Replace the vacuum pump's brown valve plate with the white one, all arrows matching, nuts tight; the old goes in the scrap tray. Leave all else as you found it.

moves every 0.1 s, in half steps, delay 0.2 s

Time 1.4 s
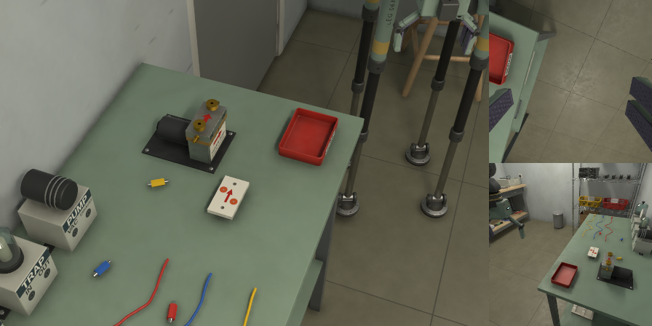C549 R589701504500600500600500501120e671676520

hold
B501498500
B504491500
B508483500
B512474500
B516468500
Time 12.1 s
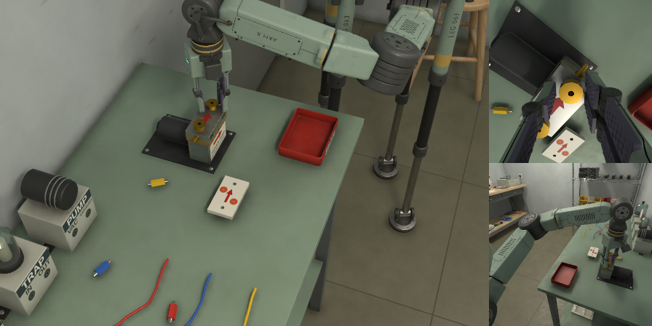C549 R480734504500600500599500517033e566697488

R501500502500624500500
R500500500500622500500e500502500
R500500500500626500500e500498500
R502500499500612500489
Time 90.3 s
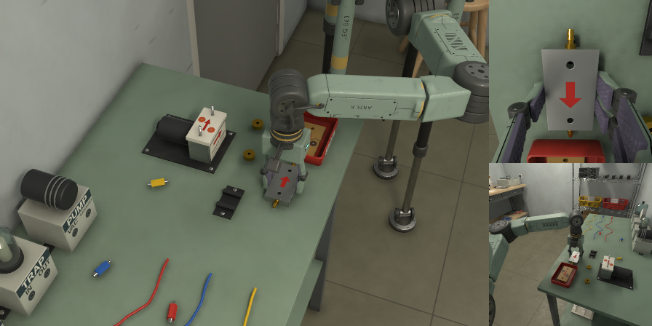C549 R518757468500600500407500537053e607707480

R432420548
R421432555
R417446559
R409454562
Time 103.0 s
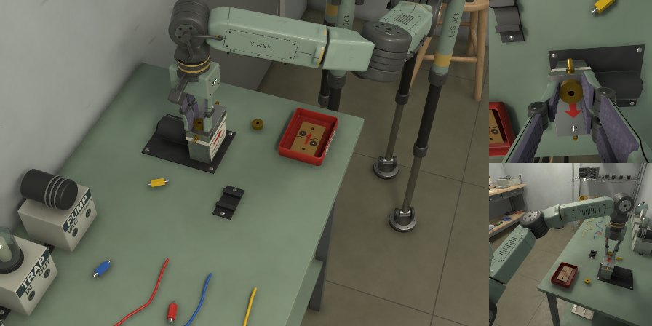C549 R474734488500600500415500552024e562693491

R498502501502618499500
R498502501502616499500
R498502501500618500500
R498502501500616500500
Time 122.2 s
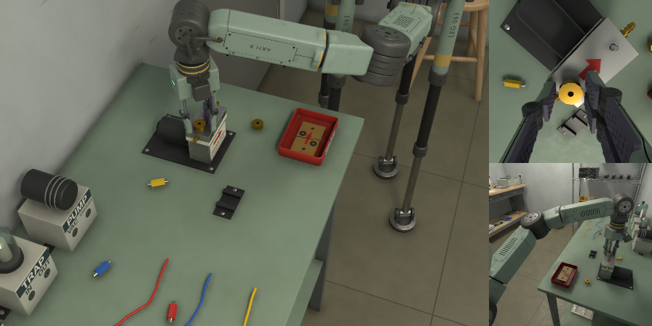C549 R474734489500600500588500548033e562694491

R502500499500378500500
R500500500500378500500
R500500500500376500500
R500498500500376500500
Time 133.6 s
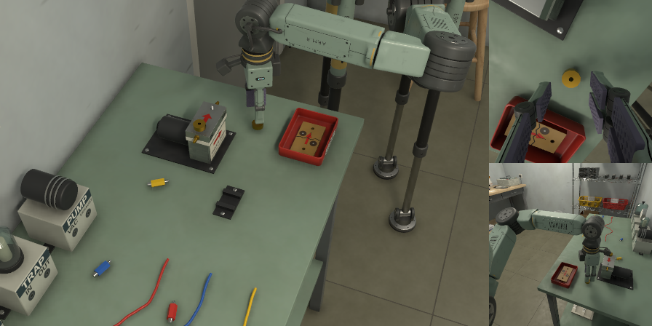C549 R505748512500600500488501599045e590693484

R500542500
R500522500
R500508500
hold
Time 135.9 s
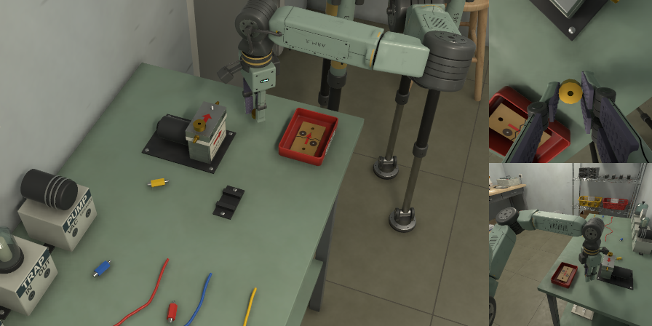C549 R504747512500600500457500590024e590693484

R474444492500396500500e476472515
R469448490500396500500e471480513
R462456488500394500500e464482514
R457464486500394500500e457492512
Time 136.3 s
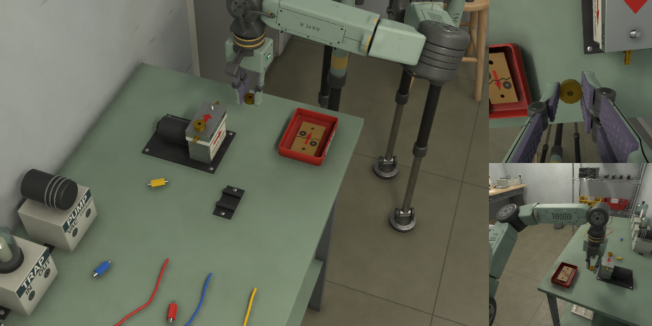C549 R500735510500600500407500537024e587688486

R449474483500396500500e453486517
R444482481500400500500e453482521
R444494481498408501500e449500514
R449506483498424501500e454512510
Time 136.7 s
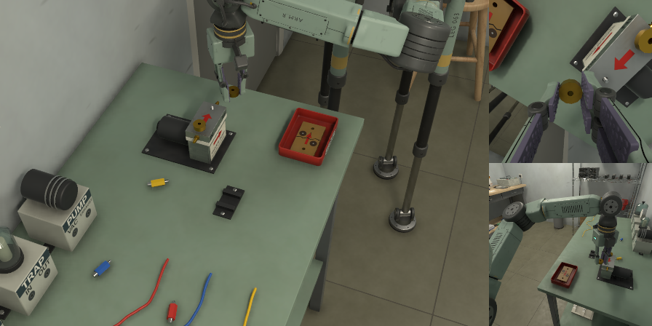C549 R490728507500600501407501462024e578685489

R464516488498446501500e469510505
R482518493498470501500e488504503
R495512498
hold
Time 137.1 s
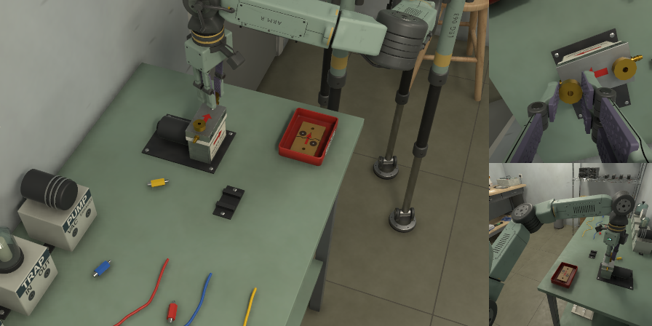C549 R481729504500600500436500423024e569686492

R501500502500500500500
hold
hold
hold
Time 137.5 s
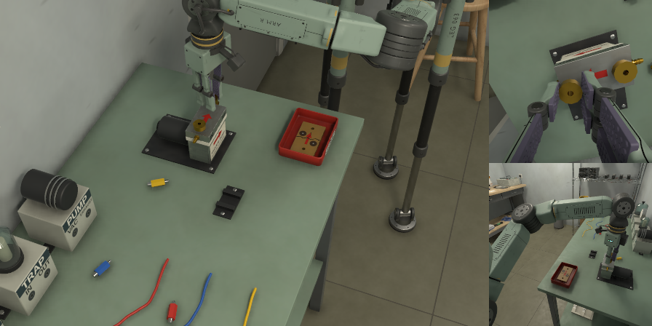C549 R480730504500600500438500421024e568686492

R499502498
R499504498
R499506498
R502508499
R502508499
R500508500
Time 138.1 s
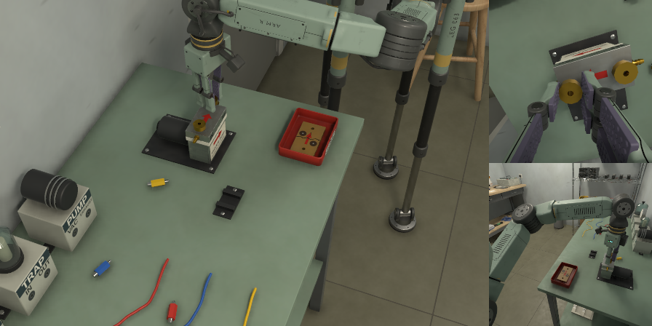C549 R480731504500600500438500421024e568686492

R500510500
R500510500
hold
hold
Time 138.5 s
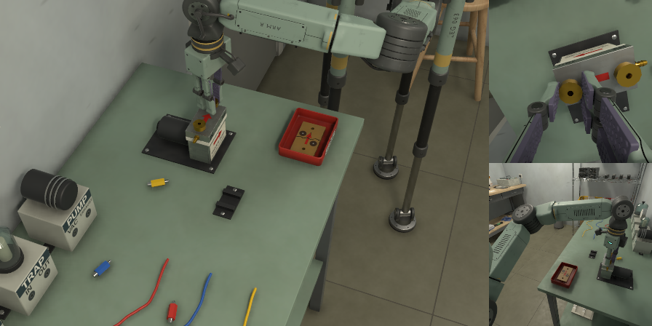C549 R480733504500600500438500421025e568687491

R500500500
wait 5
R500500500502546499500
R500502500502594499500
R500502500500616500500
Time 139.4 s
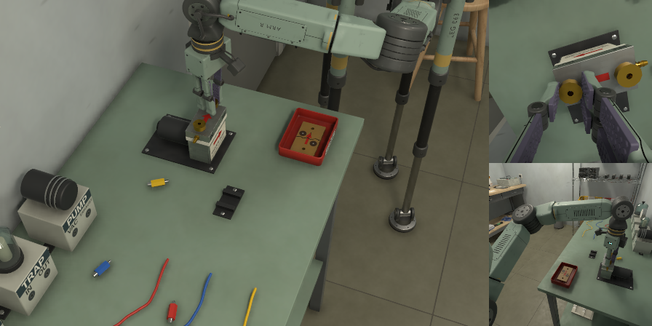C549 R480733504500600500436500423024e569687491

R500502500500616500500
R500502500502618499500
R500502500502616499500
R500502500500616500500
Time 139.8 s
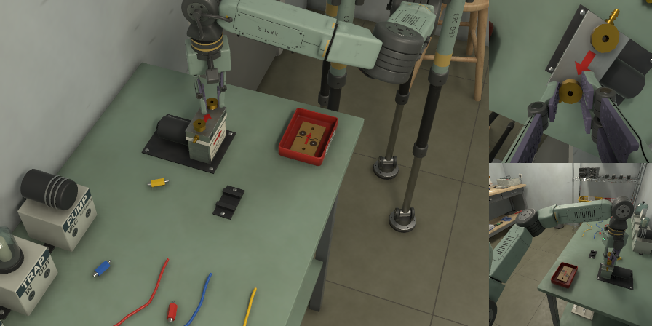C549 R480733504500600500400500495024e567692490

R500502500500616500500
R500502500500616500500e499506498
R500502500502616499500
R500502500502616499500
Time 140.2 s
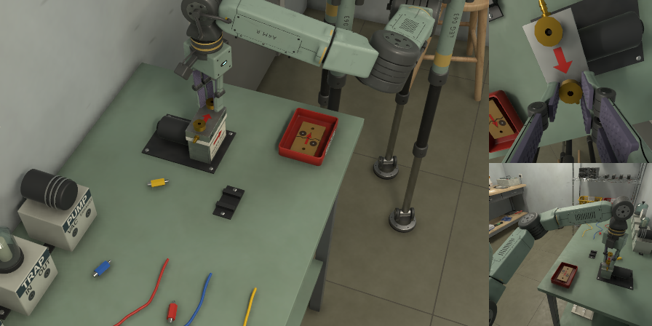C549 R480733504500600500431501572024e566696488

R500502500500616500500e503494501
R500502500500618500500
R500502500500616500500
R500502500500620500500e501506497
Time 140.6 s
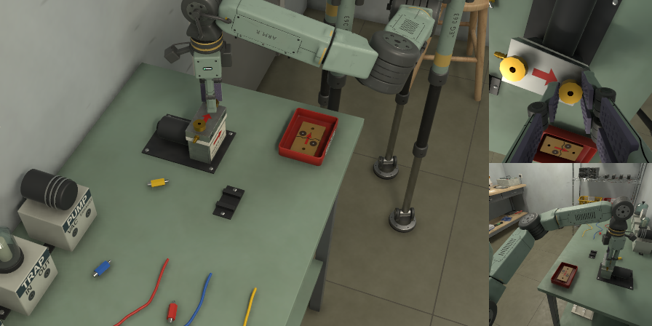C549 R480733504500600499507501600024e565697488

R500502500500618500500e504494500
R502502499500616500500
R502502499500616500500e501506497
R502502499500616500500e504492500
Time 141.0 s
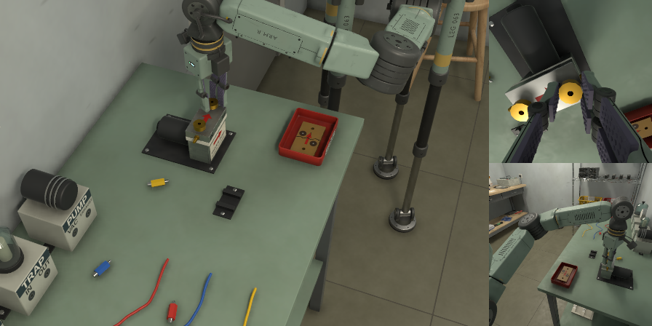C549 R480733504500600499580501560024e566697488

R500502500500616500500
R500502500500618500500
R500502500500618500500e501496502
R502502499500618500500
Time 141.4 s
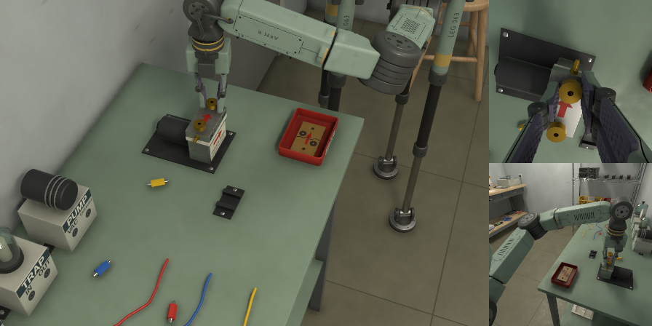C549 R480733504499600500598501481024e566697488

R502502499500618500500
R500502500500620500500
R500502500500608500510e497506499
R500502500500556500508
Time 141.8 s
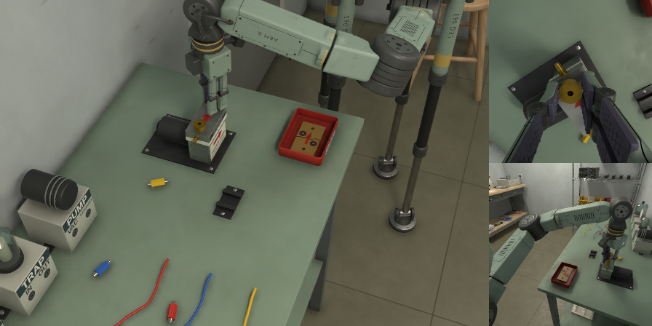C549 R480733504499600500550501413024e566698488

R500500500500492500500
R498498501500434500500
R498498501500396500500
R500500500500380500500
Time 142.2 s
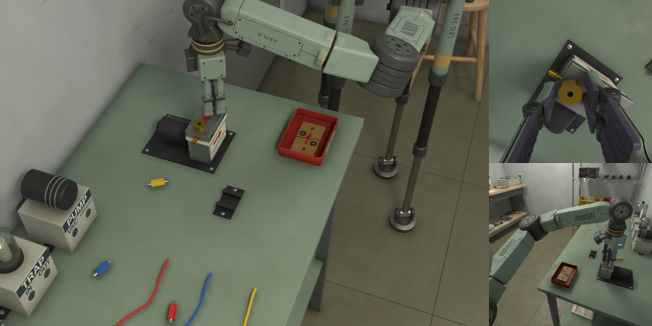C549 R480734504500600500528501404033e566698488

R500500500500376500500
R500500500500376500500
R500500500500376500500e509464511
R500500500500378500500
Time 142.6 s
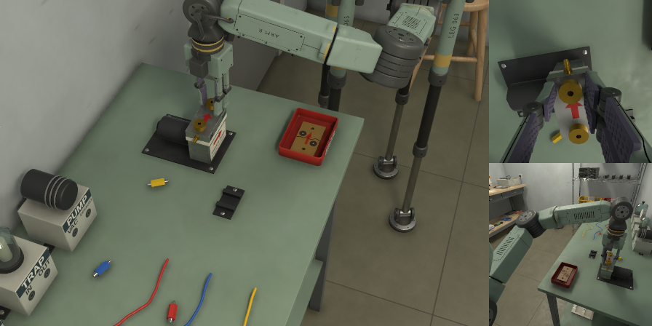C549 R480734504500600500591500459033e567694489

R500498500500374500500e504474509
R500500500500376500500e501498502
R499500498500378500500
R499500498500378500500e499504498
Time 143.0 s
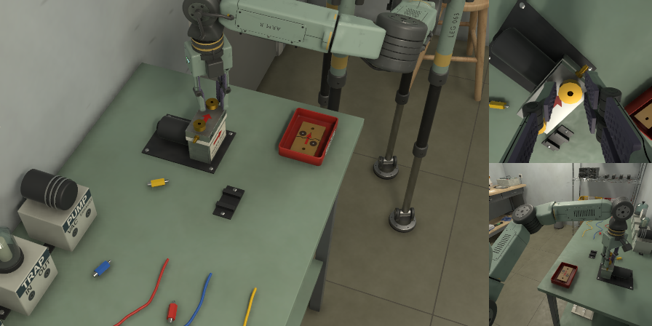C549 R480733504500600500589500546033e568687491

R502498499500376500500
R500502500500376500500e501506497
R500500500500378500500e500504500
R500500500500376500500e499504498
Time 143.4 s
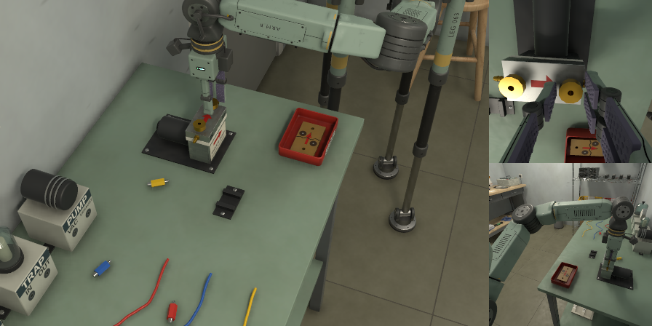C549 R480734504500600500520500598033e568687491

R502500499500376500500e499502498
R501500502500376500500
R500502500500378500500e500502500
R500500500499376498500
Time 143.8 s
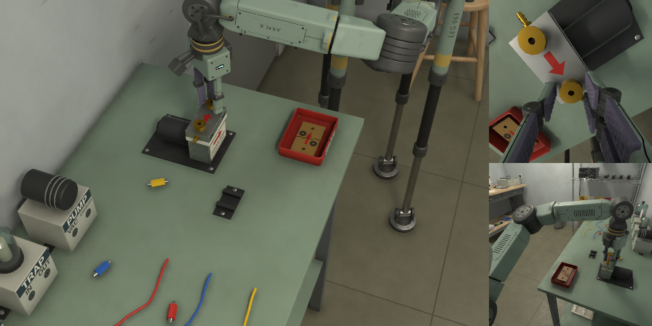C549 R480734504500600500437500577033e568688491

R500500500500376500500e498508496
R501498502500376500500e501502497
R501500502500374500500e501504497
R500500500500376500500e500500500
